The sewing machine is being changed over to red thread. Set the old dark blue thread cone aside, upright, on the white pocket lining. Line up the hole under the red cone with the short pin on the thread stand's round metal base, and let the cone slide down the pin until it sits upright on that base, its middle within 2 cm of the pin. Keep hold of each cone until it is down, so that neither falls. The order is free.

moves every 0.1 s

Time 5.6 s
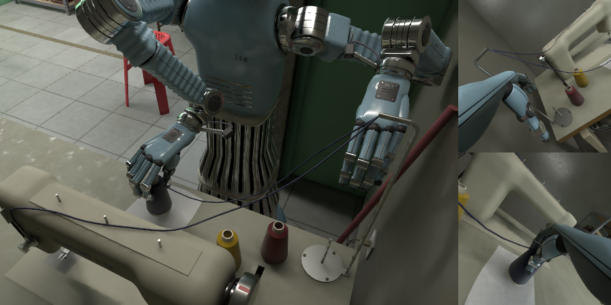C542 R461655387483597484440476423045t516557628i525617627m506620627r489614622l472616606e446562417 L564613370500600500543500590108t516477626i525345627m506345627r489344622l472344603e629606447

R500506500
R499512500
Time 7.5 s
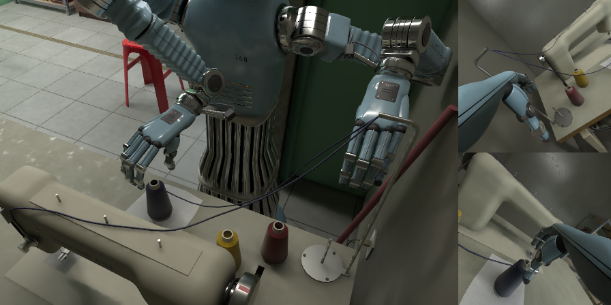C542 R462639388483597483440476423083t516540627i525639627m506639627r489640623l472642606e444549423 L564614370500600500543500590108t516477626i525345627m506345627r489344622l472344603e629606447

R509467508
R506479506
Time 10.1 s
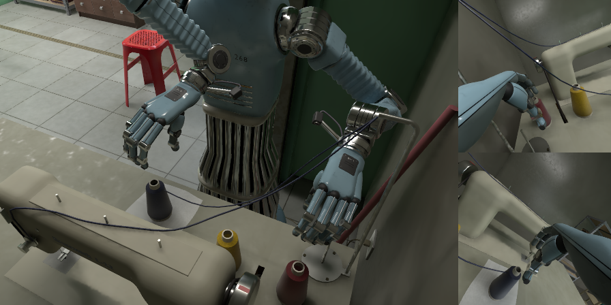C542 R465629390483597484440476423083t516540627i525639627m506639627r489640623l472643606e444541427 L542639355463592489535525590075t516457628i525365627m506365627r489364622l472362606e614638449

L498485499495511489500
L498488497495511489500
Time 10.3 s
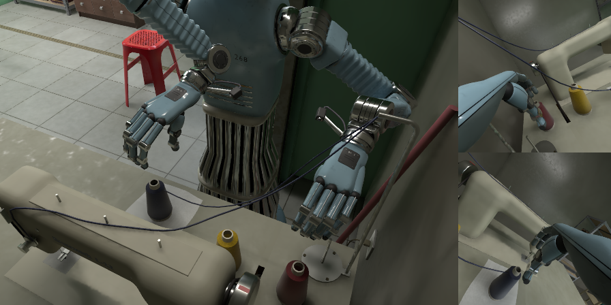C542 R465629390482597483440476423083t516540627i525639627m506639627r489640623l472643606e444541427 L542636355470595488545525586075t516457628i525365627m506365627r489364622l472362606e617632445

L499493495494508490500
L500498493493505489500
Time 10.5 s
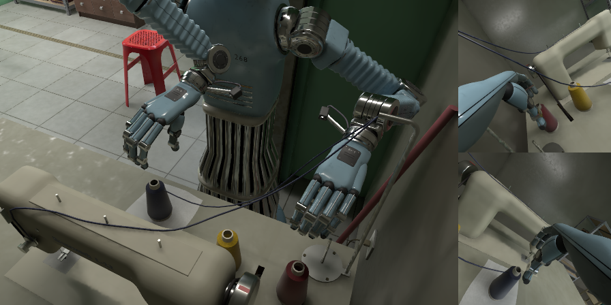C542 R465629390482597484440476423083t516540627i525639627m506639627r489640623l472643606e444541427 L542635354476596486551525582075t516457628i525365627m506365627r489364622l472362606e619628442

L500504490491503488500
L499508488490503487500
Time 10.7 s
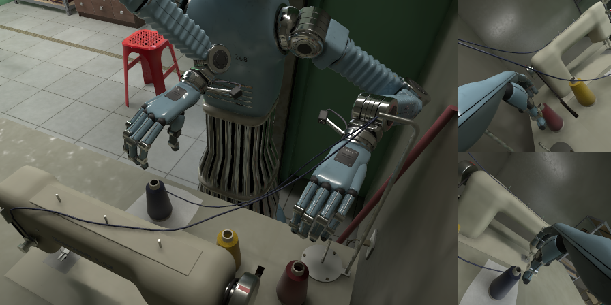C542 R465629390482597484440476423083t516540627i525639627m506639627r489640623l472643606e444541427 L542636351486597480557525579075t516457628i525365627m506365627r489364622l472362606e619627440

L497509488490502487500
L493508489490501488500e492507489
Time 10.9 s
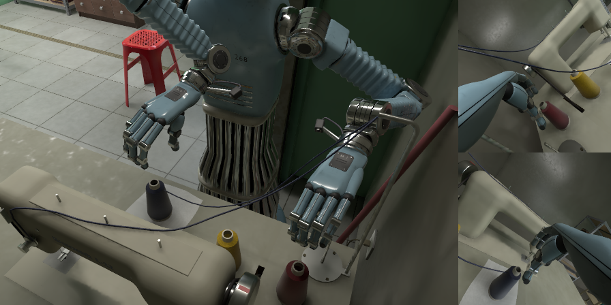C542 R465629390482597484440476423083t516540627i525639627m506639627r489640623l472643606e444541427 L542638348495596473561524576075t516457628i525365627m506365627r489364622l472362606e619627437

L488505492491498489500e487513486
L485502495493495491500e484515483
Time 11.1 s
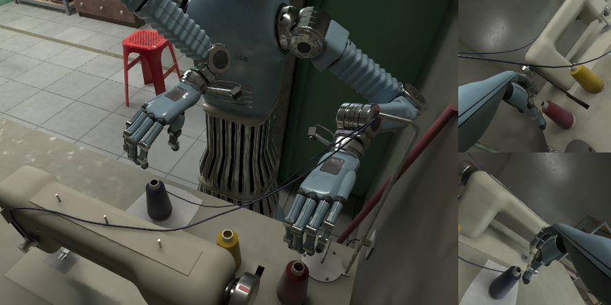C542 R465629390482597484440476423083t516540627i525639627m506639627r489640623l472643606e444541427 L540639345504594466562524575075t516457628i525365627m506365627r489364622l472362606e616629434

L487499498495496494500
L491499499497498496500
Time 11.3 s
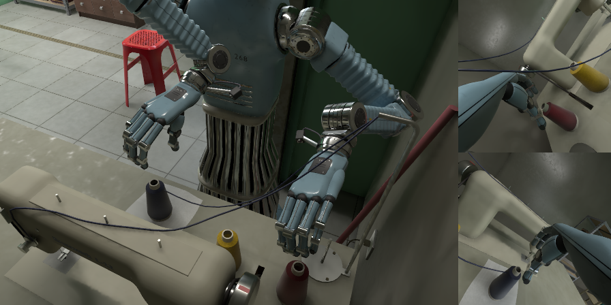C542 R465629390482597484440476423083t516540627i525639627m506639627r489640623l472643606e444541427 L537639344510592463560524576075t516457628i525365627m506365627r489364622l472362606e613632431

L496499500498499498500
hold
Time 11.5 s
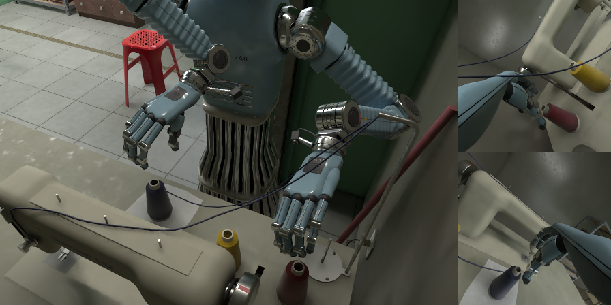C542 R465629390482597484440476423083t516540627i525639627m506639627r489640623l472643606e444541427 L536639344512592462560524576075t516457628i525365627m506365627r489364622l472362606e612633430

hold
hold
hold
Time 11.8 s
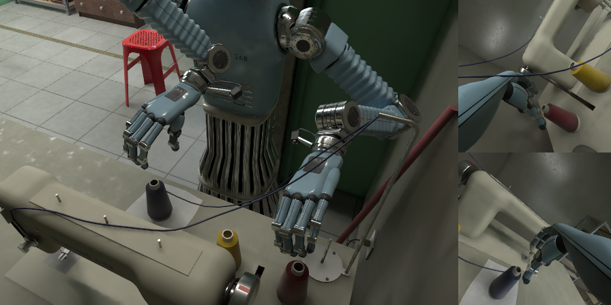C542 R465629390483597484440476423083t516540627i525639627m506639627r489640623l472643606e444541427 L536639344512591461560524576075t516457628i525365627m506365627r489364622l472362606e612633430

L500501500
R499501500e502499498 Le499499503
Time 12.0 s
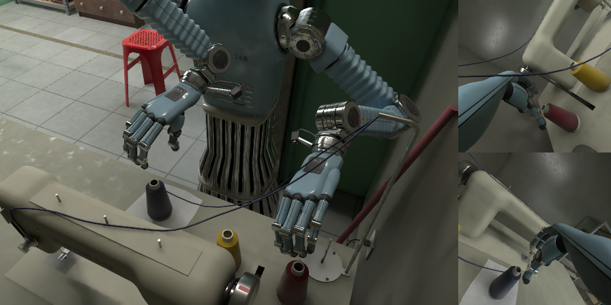C542 R465629390483597484440476423083t516540627i525639627m506639627r489640623l472643606e444541427 L537639344512592461560524576075t516457628i525365627m506365627r489364622l472362606e612633430

Re504498496 Le498497505
Re505498495 Le497494507
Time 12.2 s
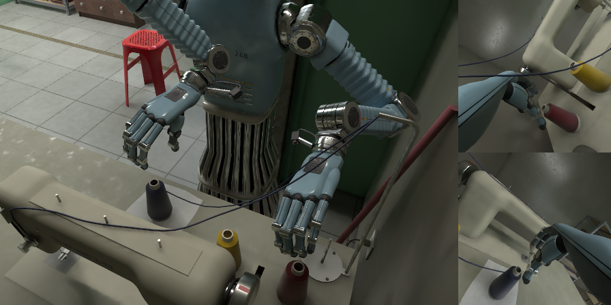C542 R465629390482597483441476423083t516540627i525639627m506639627r489640623l472643606e445540427 L536639344512592461560524576075t516457628i525365627m506365627r489364622l472362606e612632431

Re505497494 Le497493509
Re505497494 Le497491510
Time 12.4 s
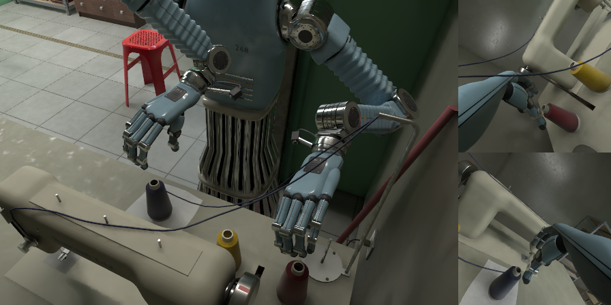C542 R465629390482597483440476423083t516540627i525639627m506639627r489640623l472643606e446540426 L536639344512591461560524576075t516457628i525365627m506365627r489364622l472362606e611630433

Re505497494 Le497491510
R500500501e505497495 Le497491509
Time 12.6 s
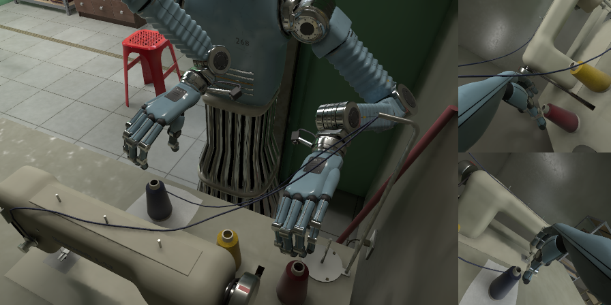C542 R465629390482597484440476423083t516540627i525639627m506639627r489640623l472643606e447539424 L536639344512591461560524576075t516457628i525365627m506365627r489364622l472362606e610628435

Re504497496 L500500501e497492508
R500499501e503498497 Le498493506
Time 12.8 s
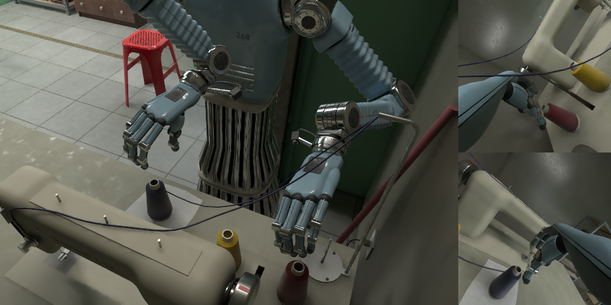C542 R465629390482597484441476423083t516540627i525639627m506639627r489640623l472643606e448538423 L536639344512591461560524576075t516457628i525365627m506365627r489364622l472362606e610626437

Re502497499
hold
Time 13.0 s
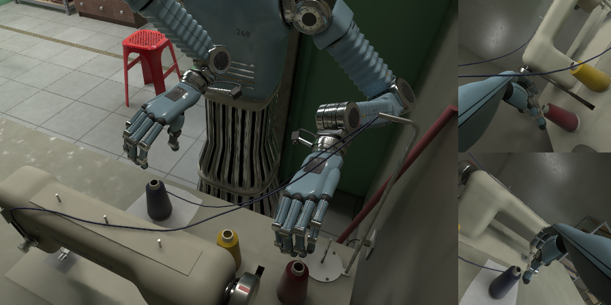C542 R465629391482597484440476423083t516540627i525639628m506639627r489640623l472643606e449538423 L536639344512591461560524576075t516457628i525365627m506365627r489364622l472362606e609625437

hold
hold
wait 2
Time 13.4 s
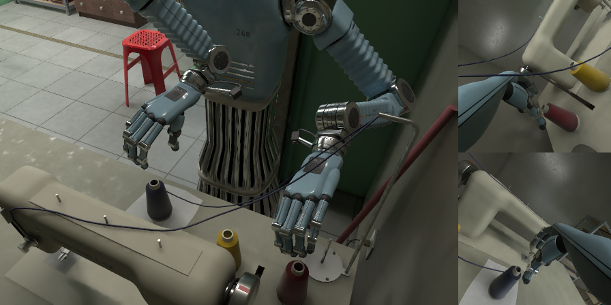C542 R465629390483597484440476423083t516540627i525639627m506639627r489640623l472643606e449538423 L536639344512592461560524576075t516457628i525365627m506365627r489364622l472362606e609625437

L502502494500502500500
L505505487500503500500
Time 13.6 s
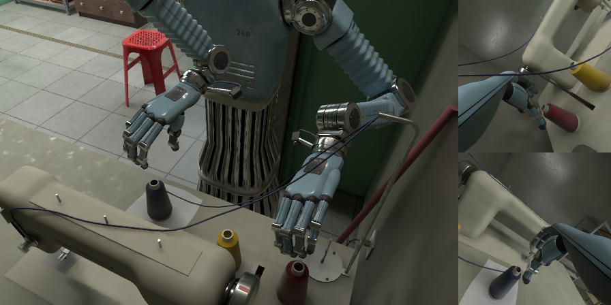C542 R465629390483597484440476423083t516540627i525639628m506639627r489640623l472643606e449537423 L536639344512591461561524576075t516457628i525365627m506365627r489364622l472362606e610625437

L505503480500503500500
L503499476499503499500
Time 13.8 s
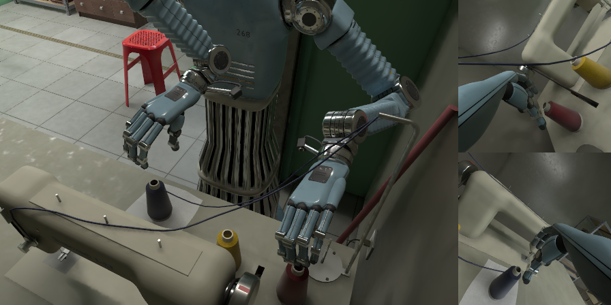C542 R465629390482597484440476423083t516540627i525639628m506639627r489640623l472643606e449537423 L538640339511592461563524574075t516457628i525365627m506365627r489364622l472362606e611622434

L500496481499502499500
L497495490
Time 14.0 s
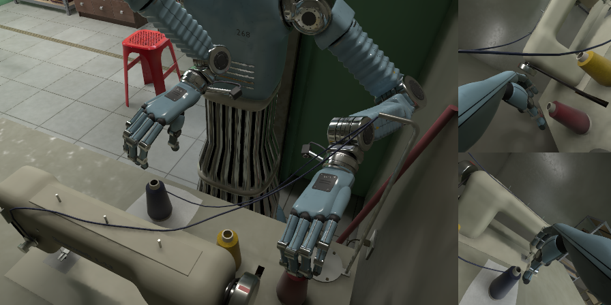C542 R465629390482597484440476423083t516540627i525639628m506639627r489640623l472643606e449537423 L538640334511591461564524573075t516457628i525365627m506365627r489364622l472362606e611620431

L498496496
hold
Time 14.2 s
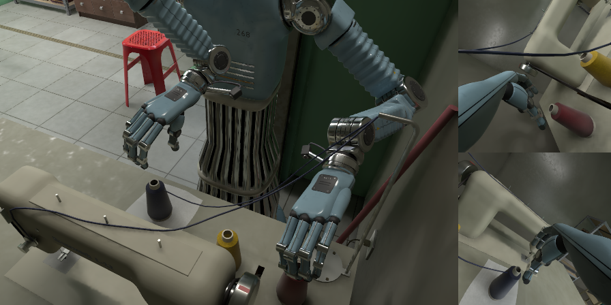C542 R465629390482597484440476423083t516540627i525639627m506639627r489640623l472643606e449537423 L538639333511591460565524573075t516457628i525365627m506365627r489364622l472362606e611620429

hold
hold
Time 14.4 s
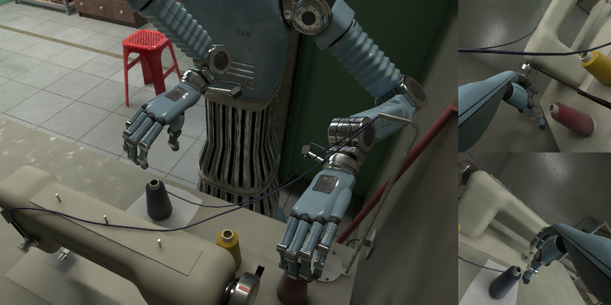C542 R465629390482597484440476423083t516540627i525639628m506639627r489640623l472643606e449537423 L538639333511591460564524573075t516457628i525365627m506365627r489364622l472362606e611620429

L498507502t500495500i500505500m500505500r500505500l500505500
L497516502
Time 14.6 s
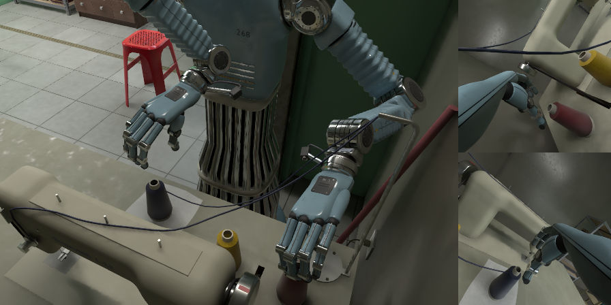C542 R465629390482597484440476423083t516540627i525639628m506639627r489640623l472643606e449537423 L537641333511591460564524573070t516455628i525368627m506368627r489367622l472365606e610621430

L497526502t500495500i500505500m500505500r500505500l500505500
L496533503t500495500i500505500m500505500r500505500l500505500
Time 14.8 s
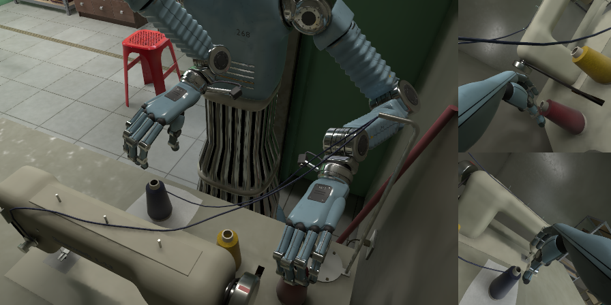C542 R465629390483597484440476423083t516540627i525639628m506639627r489640623l472643606e449537423 L537648334511591460564524573064t516451628i525371627m506371627r489370622l472368606e609624432

L497535503t500495500i500505500m500505500r500505500l500505500
L498531502t500495500i500505500m500505500r500505500l500505500
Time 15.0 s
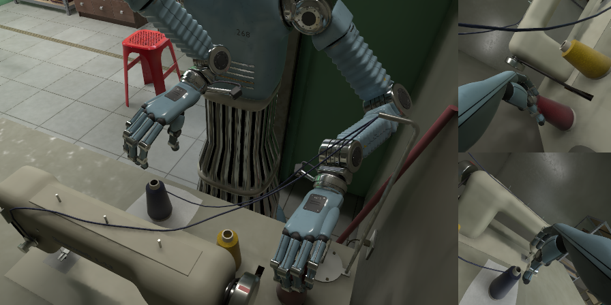C542 R465629390483597484440476423083t516540627i525639628m506639627r489640623l472643606e449537423 L536655334511591460564524573057t516448628i525374627m506374627r489374622l472371606e606627434

L499521501t500495500i500505500m500505500r500505500l500505500
L499512500t500495499i500505500m500505500r500505500l500505500
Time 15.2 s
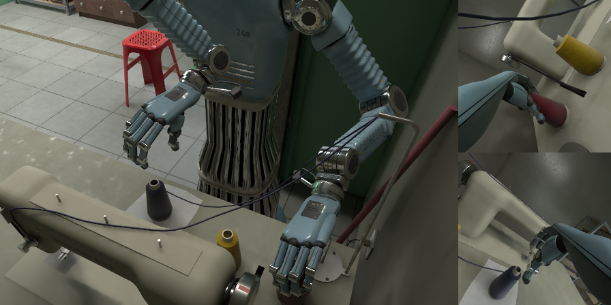C542 R465629390483597484440476423083t516540627i525639628m506639627r489640623l472643606e449537423 L536659334511591460564524573051t516445628i525377627m506377627r489377622l472375606e605629436

L500506501t500501500i500505500m500505500r500505500l500505500
Lt500502500i500500501m500500501r500505500l500505500
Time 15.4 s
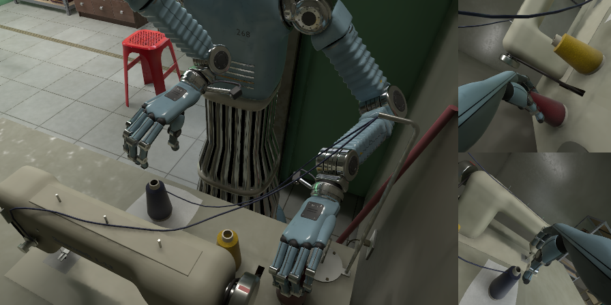C542 R465629391482597484440476423083t516540627i525639628m506639627r489640623l472643606e449537423 L536660334511591460564525572049t516444628i525378627m506379627r489379622l472377606e605630436

Lt500497500i500502500m500501500r500504500
Lt501492500i500504500m500501500
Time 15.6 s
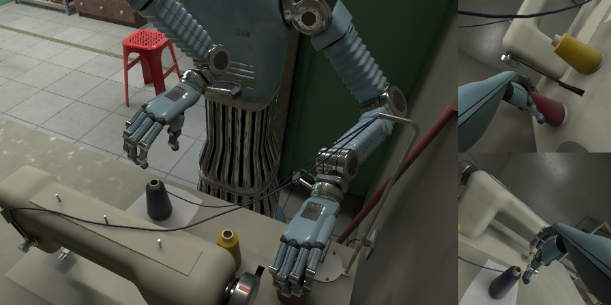C542 R465629390483597484440476423083t516540627i525639628m506639627r489640623l472643606e449537423 L536660334511591460564524572050t516444628i525378628m506379627r489382622l472380606e605630436

L500501500t501490500i500506500m500503500
hold
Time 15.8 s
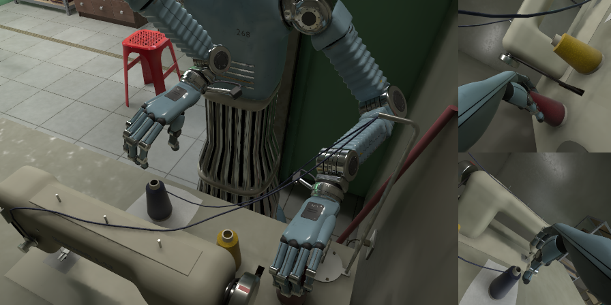C542 R465629391482597484440476423083t516540627i525639628m506639627r489640623l472643606e449537423 L536660334511591460564524572047t516442628i525378628m506378627r489383622l472380606e605630436

Li499507500m500504500r500501500
hold
L500499501
L502493502
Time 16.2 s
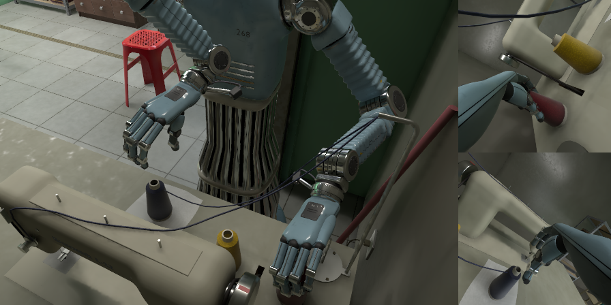C542 R465629391482597484440476423083t516540627i525639627m506639627r489640623l472643606e449537423 L536660334511591460564524573047t516442628i524378628m506379627r489384622l472380606e605630436

L504484504
L508471506500501500500
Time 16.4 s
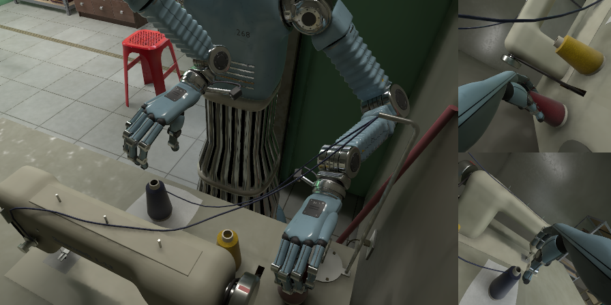C542 R465629390482597484440476423083t516540627i525639628m506639627r489640623l472643606e449537423 L537657335511591460564524573047t516442628i524378628m506379628r489384622l472380606e606628436

L512462508
L515458510
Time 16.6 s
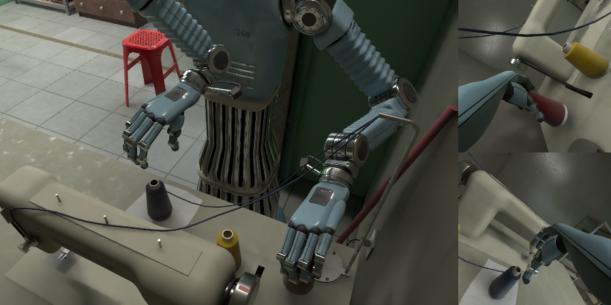C542 R465629390483597484440476423083t516540627i525639627m506639627r489640623l472643606e449537423 L539651336510591460565524572047t516442628i524378628m506379628r489384622l472380606e611623436

L516459511500501500500
L520463515
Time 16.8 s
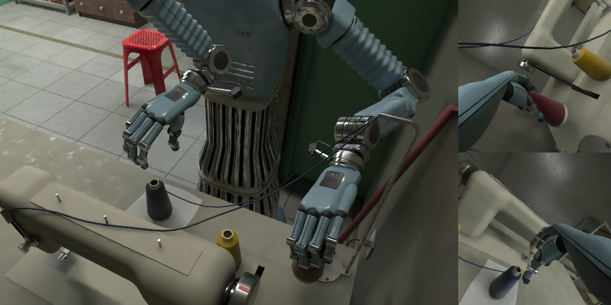C542 R465629390483597484440476423083t516540627i525639627m506639627r489640623l472643606e449537423 L542642339510591460565524572047t516442628i524378628m506379628r489384622l472380606e616616437

L523469520500501500500
L523479524500501500500
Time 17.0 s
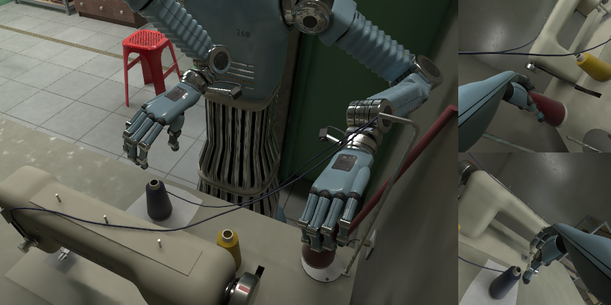C542 R465629390483597484440476423083t516540627i525639627m506639627r489640623l472643606e449537423 L549633343510591460566524571047t516442628i524378628m506379628r489384622l472380606e622609441

L521489525500501500500
L516496519500501500500
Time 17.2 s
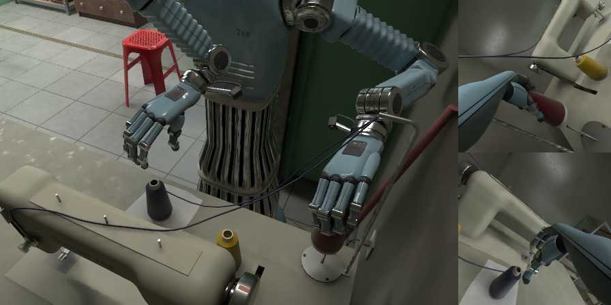C542 R465629390483597484440476423083t516540627i525639628m506639627r489640623l472643606e449537423 L553631349509591460566524571047t516442628i524378628m506379628r489384622l472380606e625604448

L510500511
L504501505
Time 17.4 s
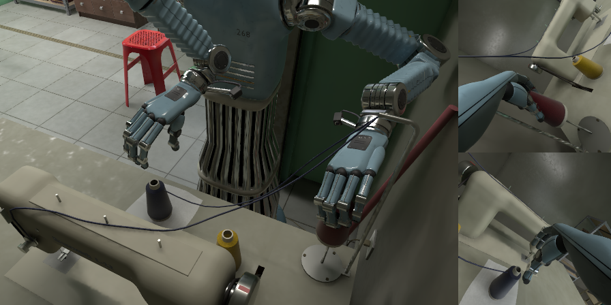C542 R465629391483597484440476423083t516540627i525639628m506639627r489640623l472643606e449537423 L555630351509591460567524570047t516442628i524378628m506379628r489384622l472380606e627602452

hold
hold
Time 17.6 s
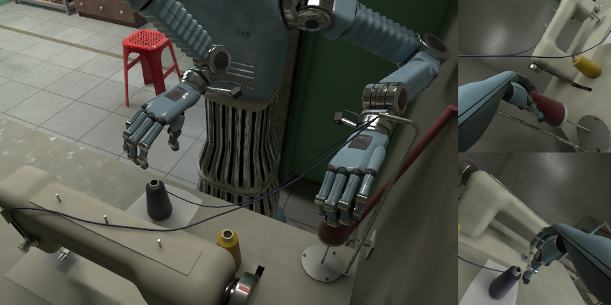C542 R465629390483597484440476423083t516540627i525639628m506639627r489640623l472643606e449537423 L556631352509591460567524570047t516442628i524378628m506379628r489384622l472380606e627602452

L501504500
L501509499
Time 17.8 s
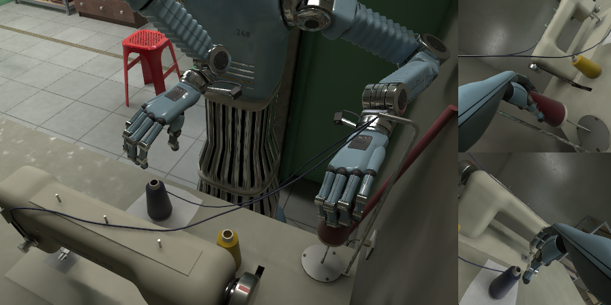C542 R465629390483597484440476423083t516540627i525639628m506639627r489640623l472643606e449537423 L556631352509591460567524570047t516442628i524378628m506379628r489384622l472380606e627603452

L501513499
L500515500
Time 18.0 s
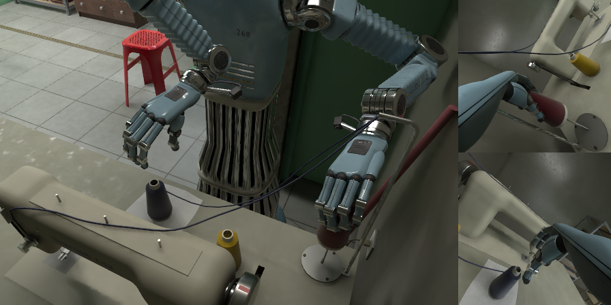C542 R465629390482597484440476423083t516540627i525639627m506639627r489640623l472643606e449537423 L556634351509591460567524570047t516442628i524378628m506379628r489384622l472380606e626604453

L499521501
L500528501
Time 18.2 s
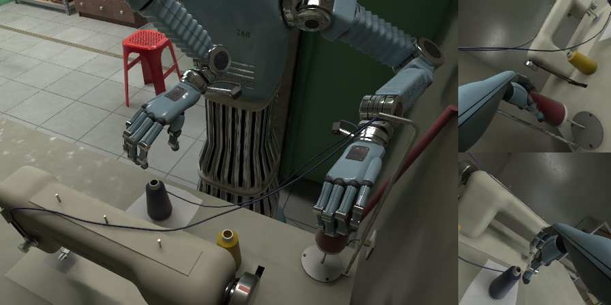C542 R465629390483597484440476423083t516540627i525639628m506639627r489640623l472643606e449537423 L556639352509591460567524570047t516442628i524378628m506379628r489384622l472380606e625607454

L500532501
L500534501
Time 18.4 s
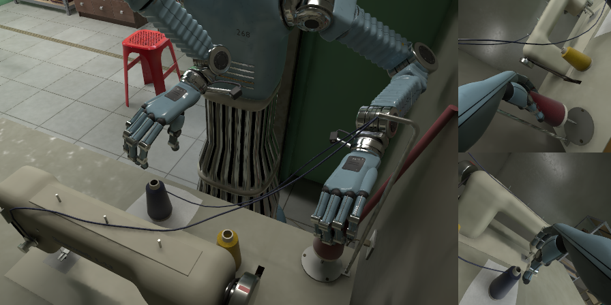C542 R465629390483597484440476423083t516540627i525639628m506639627r489640623l472643606e449537423 L556644352509591460567524570047t516442628i524378628m506379628r489384622l472380606e623610455

L500531501
L500526501
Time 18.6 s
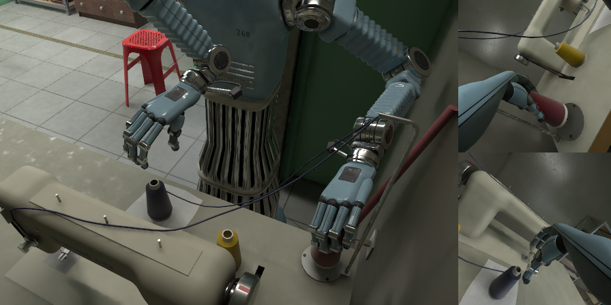C542 R465629390483597484440476423083t516540627i525639628m506639627r489640623l472643606e449537423 L556654352509591460567524570047t516442628i524378628m506379628r489384622l472380606e621614456

L500517500
L499509500
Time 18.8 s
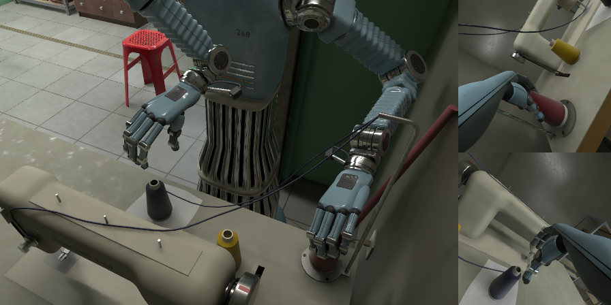C542 R465629390483597484440476423083t516540627i525639628m506639627r489640623l472643606e449537423 L556657352509591460567524570047t516442628i524378628m506379628r489384622l472380606e620616456

L499504501
L500501501
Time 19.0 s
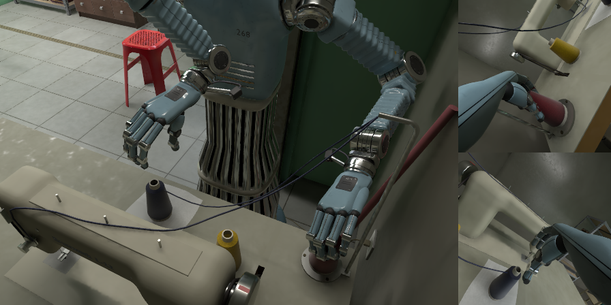C542 R465629391482597484440476423083t516540627i525639628m506639627r489640623l472643606e449537423 L556659352509591460567525570047t516442628i524378628m506379628r489384622l472380606e620616457

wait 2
Lt500495499i500505499m500503499
L500500500t500498500i500502500m500501500
